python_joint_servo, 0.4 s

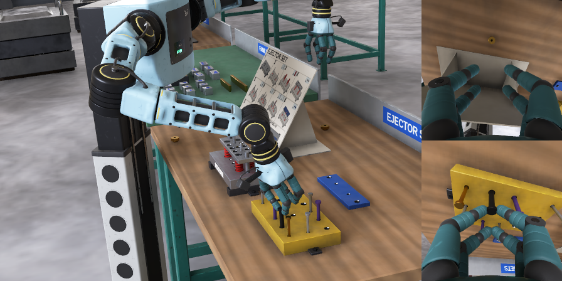R joints 35 77 -54 97 -92 56 57, 471 -382 907, 24 25 -94, -72 70 0, 11, tips 18 -13 131, 19 14 131, -19 6 128, -19 -7 128. L joints 99 70 -96 98 -82 94 -22, 459 357 1071, -7 -5 -100, 65 -76 0, 36, tips 19 26 131, 19 -26 131, -19 -26 131, -19 26 131. Torso joints 777. Base. Camera 702 -1615 1521, -29 90 -34, 96 28 -8
right.servo_j([0.609, 1.347, -0.934, 1.687, -1.599, 0.986, 0.995])
right.gripper.move(0.011)
right.move_thumb(0.018, -0.013, 0.131)
right.move_index(0.019, 0.014, 0.131)
right.move_middle(-0.019, 0.006, 0.128)
right.move_ring(-0.019, -0.007, 0.128)
left.servo_j([1.729, 1.225, -1.683, 1.706, -1.436, 1.633, -0.380])
left.gripper.move(0.036)
left.move_thumb(0.019, 0.026, 0.131)
left.move_index(0.019, -0.026, 0.131)
left.move_middle(-0.019, -0.026, 0.131)
left.move_ring(-0.019, 0.026, 0.131)
torso.move(0.777)
base.move(0.000, 0.000, 0.000)

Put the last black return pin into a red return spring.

right.servo_j([0.625, 1.370, -0.919, 1.712, -1.584, 1.014, 1.005])
right.gripper.move(0.000)
right.move_thumb(0.018, -0.002, 0.127)
right.move_index(0.019, -0.002, 0.124)
right.move_middle(-0.019, -0.002, 0.124)
right.move_ring(-0.019, 0.002, 0.125)
left.servo_j([1.729, 1.225, -1.683, 1.707, -1.436, 1.633, -0.380])
left.gripper.move(0.035)
left.move_thumb(0.019, 0.026, 0.132)
left.move_middle(-0.019, -0.026, 0.132)
